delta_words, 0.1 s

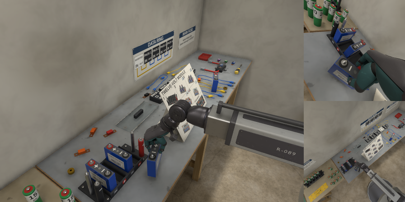R 11 635 583, 11 99 -2, -97 11 23, 10, tips 15 26 121, 15 70 123, 7 32 73, -8 28 67, -16 30 58. Base. Camera 762, 0 55 83, 100 0 0

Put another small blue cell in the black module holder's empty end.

R up 64 away 1 cw 1 close 10t505539480i509455480m500500499r500500497l500501500 B500500500
